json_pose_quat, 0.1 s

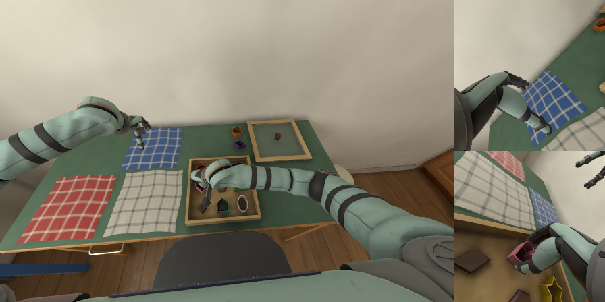R 366 72 844, 0 0 -100, 64 77 0, 43, tips 13 11 105, 18 66 105, 3 67 105. L 501 252 998, 0 0 -100, -100 0 0, 81, tips 13 10 103, 18 -89 104, 3 -90 105. Base. Head -5 50. Camera 104 -5 1422, 59 -6 -81, -9 -100 1
{"right": {"position": [0.366, 0.072, 0.844], "rotation": [0.002, -0.342, -0.940, 0.001], "gripper": 0.043, "thumb": [0.013, 0.011, 0.105], "index": [0.018, 0.066, 0.105], "middle": [0.003, 0.067, 0.105]}, "left": {"position": [0.501, 0.252, 0.998], "rotation": [0.003, 0.707, -0.707, 0.000], "gripper": 0.081, "thumb": [0.013, 0.010, 0.103], "index": [0.018, -0.089, 0.104], "middle": [0.003, -0.090, 0.105]}, "base": [0.000, 0.000, 0.000], "head": [-0.088, 0.872]}

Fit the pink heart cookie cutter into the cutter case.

{"right": {"position": [0.367, 0.072, 0.840], "gripper": 0.028, "thumb": [0.014, 0.025, 0.103], "index": [0.018, 0.059, 0.104], "middle": [0.003, 0.061, 0.104]}}
